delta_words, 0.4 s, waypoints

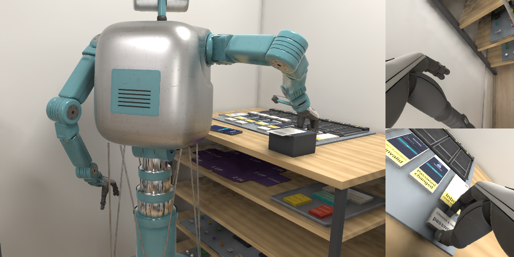R 433 337 1324, 0 100 0, 87 0 50, 17, tips 15 24 124, 15 68 125, 7 44 70. L -360 668 1489, 5 99 13, -33 14 -93, 96, tips 15 12 123, 21 -106 124, 4 -106 125. Base. Camera 1200, 0 22 97, 100 -1 0

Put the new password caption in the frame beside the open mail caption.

R right 5 up 32 away 32 tipright 1 close 15t501510498i501490498m500500496 L right 0m500500500 B500500500
